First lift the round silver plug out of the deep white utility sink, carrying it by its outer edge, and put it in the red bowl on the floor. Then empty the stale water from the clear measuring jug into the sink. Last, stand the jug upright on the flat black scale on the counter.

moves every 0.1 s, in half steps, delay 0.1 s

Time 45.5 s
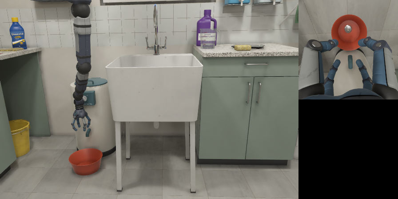C518 R371682668500600500438500579073t500455647i545500647m500545647r455500647e394565638

R498460500e498460502
R498460502e498460502
R502458498e502460498
R500458500e500458500
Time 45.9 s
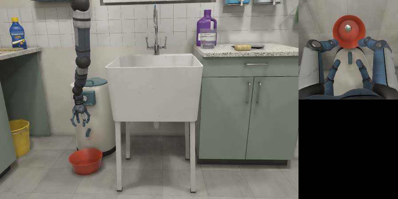C518 R370673668500600500438500579073t500455647i545500647m500545647r455500647e394556638

R500458500e500458500
R500460502e498458502
R502458500e500458500
R500456500e500458498
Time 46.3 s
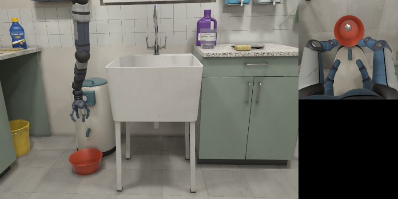C518 R371664668500600500438500579073t500455647i545500647m500545647r455500647e394547638

R500456498e502458498
R500458500e500458500
R500460500e498458502
R498460500e496458504
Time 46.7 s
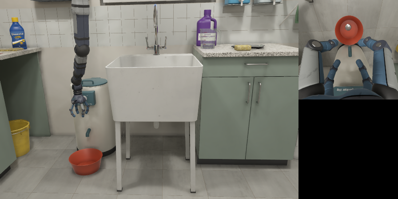C518 R371654668500600500438500579073t500455647i545500647m500545647r455500647e394538638

R500456500e500458500
R500458500e500458502
R502460500e498458502
R498458500e498458502
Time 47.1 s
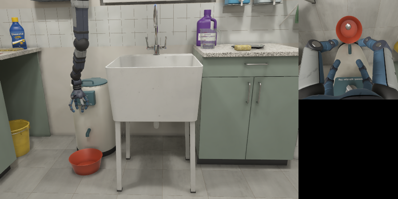C518 R371645668500600500438500579073t500455647i545500647m500545647r455500647e394528638

R500460500e496456504
R500468500e487456515
R500476502e488464517
R500484500e493480509
